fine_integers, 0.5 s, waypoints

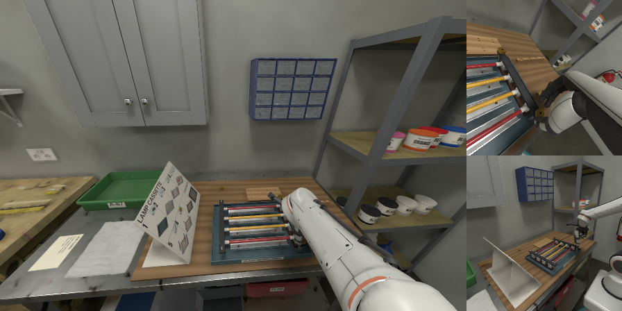R 403 -163 111, 0 0 -100, 50 -87 0, 35, tips 21 38 177, 34 94 178, 9 94 178, -14 59 87, -31 56 80. Base. Head -5 28. Camera 31 149 680, 88 -7 -46, -8 -100 0
40318,-16340,11062,30347,8053,53,3481,2119,3777,17713,3375,9407,17792,920,9368,17767,-1438,5870,8723,-3108,5624,7982,0,0,0,-819,4818

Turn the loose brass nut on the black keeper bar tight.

42864,-19036,11165,30403,8065,88,3212,2172,4012,17610,3373,9418,17790,917,9379,17764,-1431,5850,9243,-3051,5625,8373,1,-2,4,-819,4818
